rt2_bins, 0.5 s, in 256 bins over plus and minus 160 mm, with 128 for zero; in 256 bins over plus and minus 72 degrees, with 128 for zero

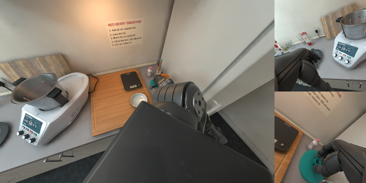R 235 -543 155, 18 -25 -95, 55 -78 31, 14, tips 13 26 104, 21 53 105, 6 52 105, -8 36 47, -18 35 43. L 575 362 352, -7 -24 -97, -99 15 4, 78, tips 12 6 105, 17 -85 105, 3 -85 105, -11 -85 102, -24 -85 87. Base. Head -57 54. Camera 92 -61 691, 32 -50 -80, -84 -55 0

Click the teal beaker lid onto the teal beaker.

0 55 94 139 141 136 112 254 128 128 128 128 128 128 128 128 128 128 128 128 128 128 128 128 128 128 128 128 128 9 128 128 128 128 128 128 128 128 128 128 128 128 128 128 128 128 128 128 128 128
